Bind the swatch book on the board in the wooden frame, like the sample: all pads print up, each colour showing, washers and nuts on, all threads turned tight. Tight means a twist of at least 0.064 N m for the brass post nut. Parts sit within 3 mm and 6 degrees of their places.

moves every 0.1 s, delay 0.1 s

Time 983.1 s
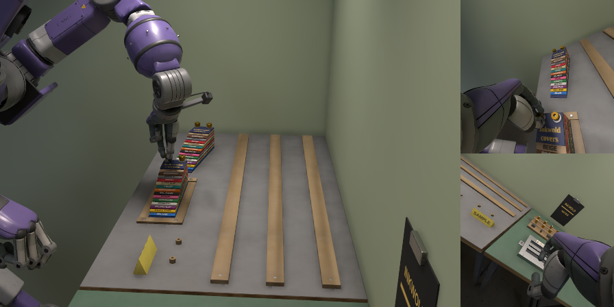C520 R423610420500600500600500493016t517525607i517569608m506544574r490540566e327578414 L460620567500600501540501408006t515465624i524444625m506443626r490457556e431529587

L499501499500516500500e501504510
L499501500500532501500e504512526
L499501500500546501500e506521540
L499501500500552500500e504526547
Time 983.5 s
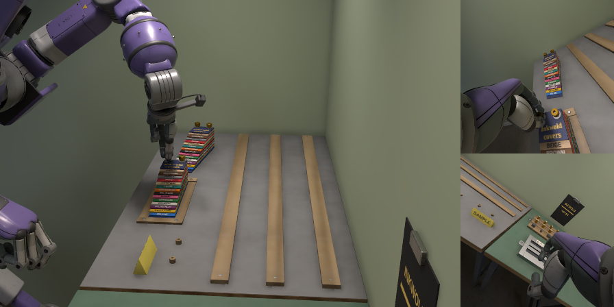C520 R423610420500600500600500493016t517525607i517569608m506544574r490540566e327579414 L460620567499600501516502401006t516465624i524443625m506444625r490457556e432531592

L499501500499553499500e500531552
L499501500499553500500e494529550
L499501500500554500500e487526551
L499501500500554499500t498490497i499505499m500507497e480527552
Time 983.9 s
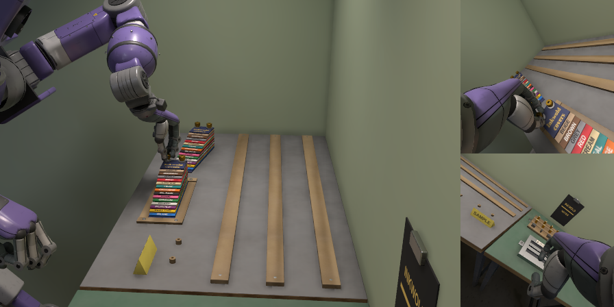C520 R423610420500600500600500493016t517525607i517569608m506544574r490540566e327578414 L460620567500600501443501418006t516465624i524443625m506444625r490457556e431542612

L499501500499553500500e472529555
L499501501499554500500
L499501501500554500500
L499501501500553500500
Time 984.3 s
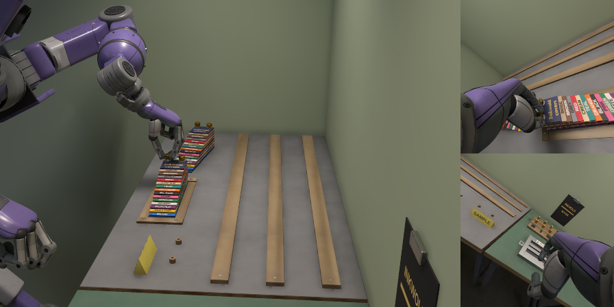C520 R423610420500600500600500493016t517525607i517569608m506544574r490540566e327578414 L460620567501600500402501481006t516465624i524444626m507444626r490457556e420553634

L499501501499552500500
L499501501499548500500
L500501501499542500500
L501501501499540500500
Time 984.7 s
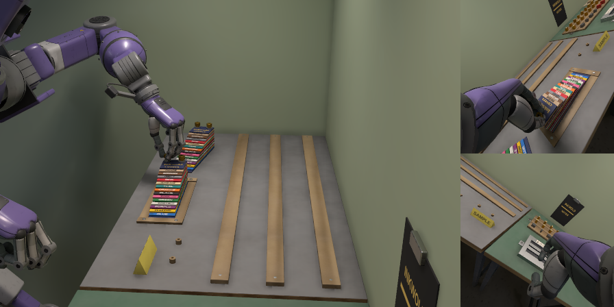C520 R423610420500600500600500493016t517525607i517569608m506544574r490540566e327578414 L460620567501600500415501552006t516465624i524444626m507444626r490457556e406561647

L501501501499540500500
L500501501499541500500e508515498
L501501501500544500500
L501501501500549501500
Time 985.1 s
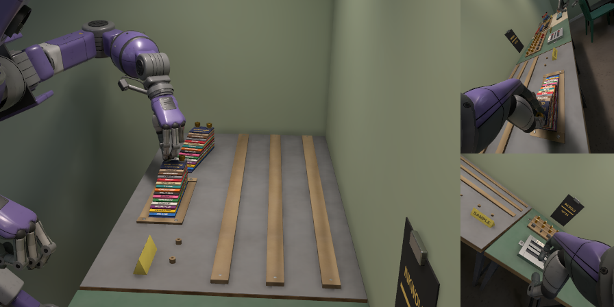C520 R423610420500600500600500493016t517525607i517569608m506544574r490540566e327578414 L460620567501600499458501591006t516465624i524444626m507444626r490457556e406565648

L501501500500553501500
L501501500499554500500
L501501500500554500500
L501501499500553500500
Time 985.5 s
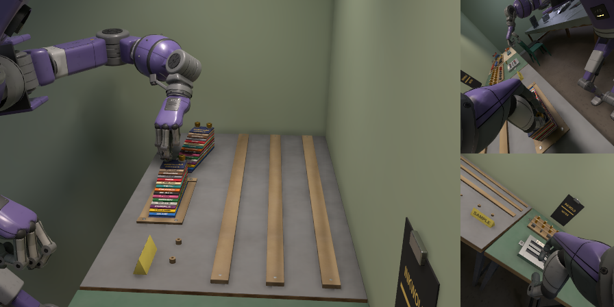C520 R423610420500600500600500493016t517525607i517569608m506544574r490540566e327578414 L460620567500600499521501598006t516465624i524444626m507444626r490457556e418568640

L501501499501552500500e534498461
L501500499501553500500e531493459
L501500499501554500500
L501501499501553500500e521492463
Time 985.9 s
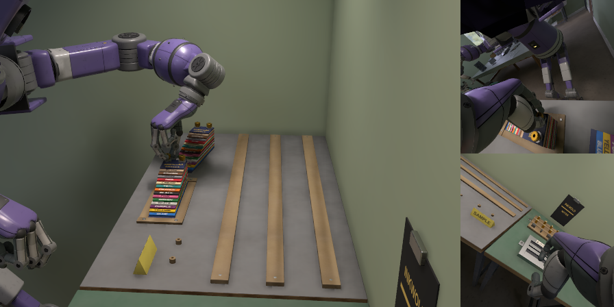C520 R423610420500600500600500493016t517525607i517569608m506544574r490540566e327578414 L460620567499600498589502546006t516465624i524444626m507444626r490457556e432568625

L501501498501553500500e517480464
L500500498501553499500e511469466
L500500498501554499500e507470470
L500500499501554499500e503473476
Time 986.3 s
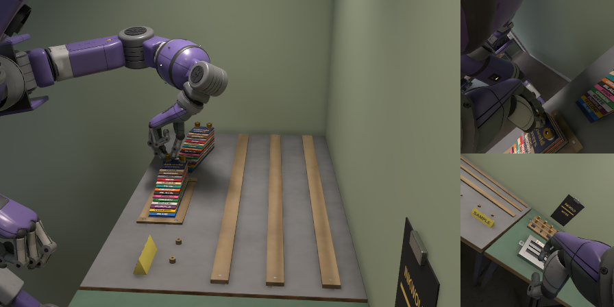C520 R423610420500600500600500493016t517525607i517569608m506544574r490540566e327578414 L460620567498600499596501472006t516465624i524443626m507444625r490457556e438561610

L500500500501548499500
L500500500501540499500e499488493
L500500499501526500500
L500500499501512500500
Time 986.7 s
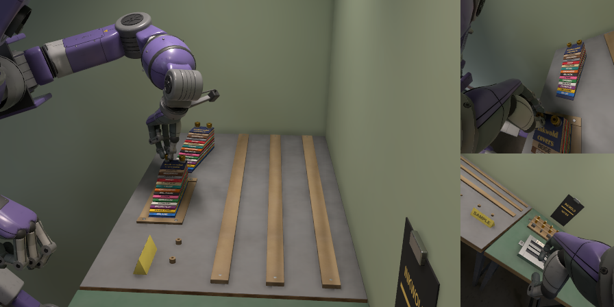C520 R423610420500600500600500493016t517525607i517569608m506544574r490540566e327578414 L460620567499600500560501420006t516465624i524443626m507444625r490457556e439554604

hold
hold
L500500500500492499500t499493498i499503499m499505498
L501500500500482499500t500498499i500501499m500501499
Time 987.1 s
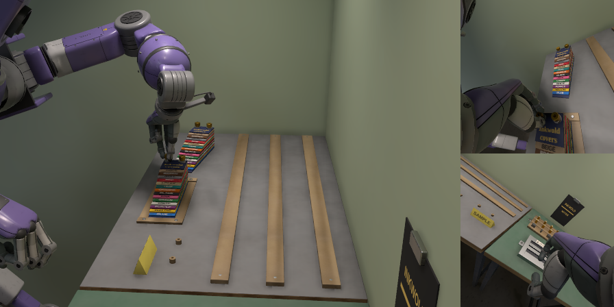C520 R423610420500600500600500493016t517525607i517569608m506544574r490540566e327579414 L460620567498600501546502411006t516465624i524443626m507444626r490457556e439553604

L501500500500467500500t500501500i500499500m500499500
L501501500500455500500t500502500i500498500m500499500e499506507
L501501501500448500500t500502500i500498500m500499500
L500500501500447500500t500503500i500498500m500498500e495504517
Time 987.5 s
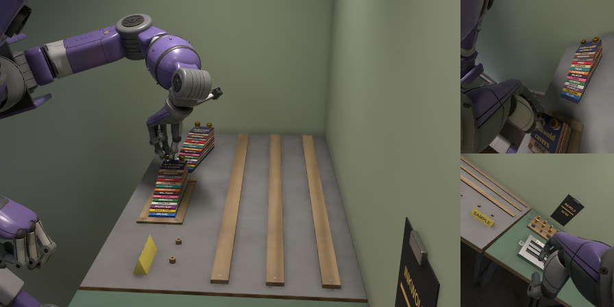C520 R423610420500600500600500493016t517525607i517569608m506544574r490540566e327579414 L460620567499600501579501439010t515467624i525442626m507442626r490457556e439555605

L500500501500447500500t500505500i500494500m500494499r500501502
L500499501500448500500t500504500i499495500m500494499r500502506e488502528
L500500501500447500500t500501500m500496500r500503506
L500500501500447500500m500499500r500502507
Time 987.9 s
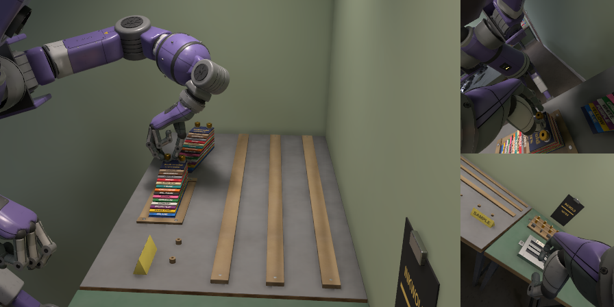C520 R423610420500600500600500493016t517525607i517569608m506544574r490540566e327579414 L460620567499600500599502513019t515471624i524437626m507436625r490458558e436557615

L499500501500447500500m500501500r500501505
L499500501500447500500
L499499501500447500500i500501500r500500502
L499500501499447500500
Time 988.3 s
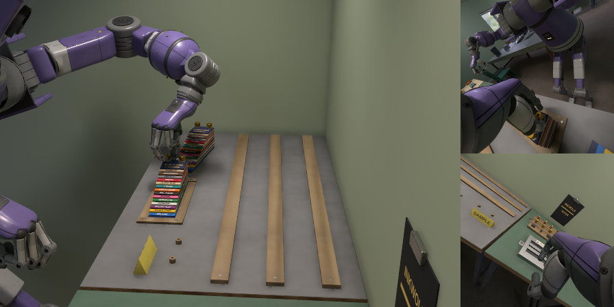C520 R423610420500600500600500493016t517525607i517569608m506544574r490540566e327579414 L460620567499600500562501579019t515470624i524436626m507436625r490460565e425559631

L499500501499447499500
L499500500500448499500
L498499499500455499500
L498499499500458500500e480500512
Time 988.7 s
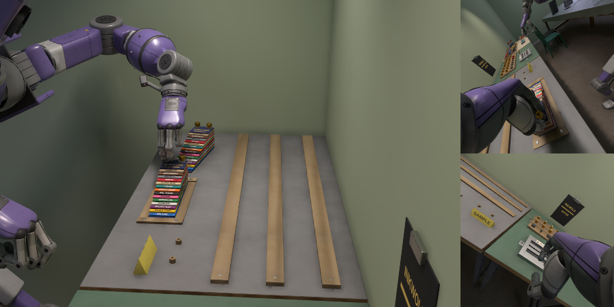C520 R423610420500600500600500493016t517525607i517569608m506544574r490540566e327579414 L460620567500600499489501599019t515470624i524437626m507436625r490460566e410559644

L499500499500461500500e486509511
L499500499500462500500e494514506
L500500500500461500500e499515504
L500500500500457500500e509515497
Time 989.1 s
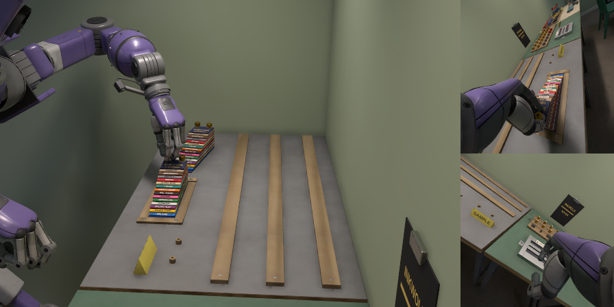C520 R423610420500600500600500493016t517525607i517569608m506544574r490540566e327578414 L459620567501600500436501577019t515470624i524437626m507436625r490460566e404562648

L501500500499453499500
L501500499499450499500
L502500499500448500500
L501500498500447500500e545484459
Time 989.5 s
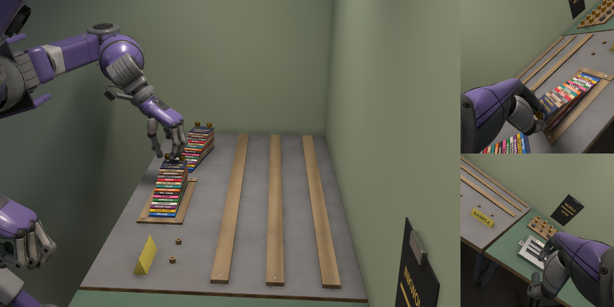C520 R423610420500600500600500493016t517525607i517569608m506544574r490540566e327578414 L459620567501600499402501521018t515470624i524437626m507437625r490460566e411565645

L501500498501447500500
L501500499501446500500e540485449
L500501499501446501500e531474448
L500500500501446501500e521464449
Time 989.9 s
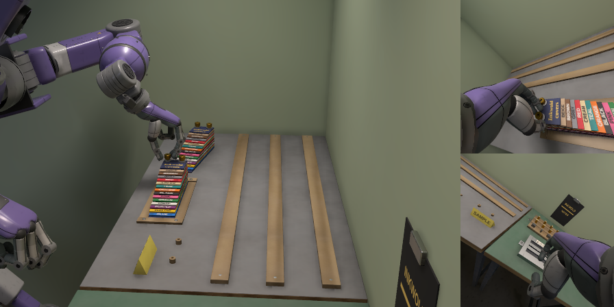C520 R423610420500600500600500493016t517525607i517569608m506544574r490540566e327578414 L460620567501600500411501455019t515470624i524437626m507436625r490460566e429560627

L501499500501445501500e514465452
L501499500501451501500e509478463
L501499500501462500500e505486475
L500500500501469500500e504493482
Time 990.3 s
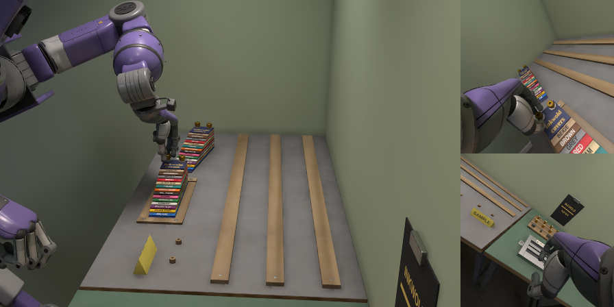C520 R423610420500600500600500493016t517525607i517569608m506544574r490540566e327579414 L460620566500600501476501403019t515470624i524437626m507436625r490460566e435547608

L500500499500473501500e498478476
L499501500500472501500e489457459
L501499500500469500500e483451448
L502498500500476499500e487470462
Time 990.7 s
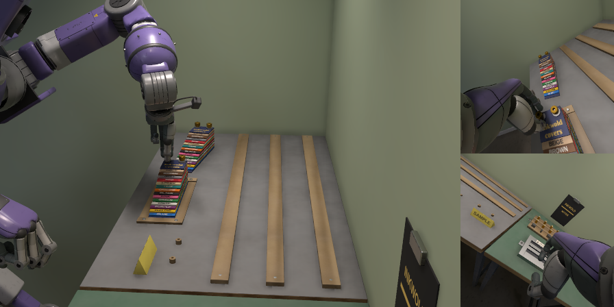C520 R423610420500600500600500493016t517525607i517569608m506544574r490540566e327578414 L460621566499600502520502402019t515470624i524437626m507436625r490460566e434537596

L501498500500489499500
hold
hold
L500500500i500502500m500501500
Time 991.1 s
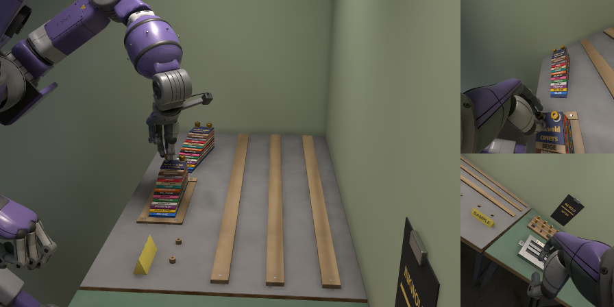C520 R423610420500600500600500493016t517525607i517569608m506544574r490540566e327579414 L460620566500600502541502409019t515470624i524437626m507436625r490460566e431529586

L500501500500501501500t500495500i500506500m500505500
L500501501500502500500i500506500
L500500501500503500500t500495500i500507500m500505500
L500500500500505500500m500505500e501502505
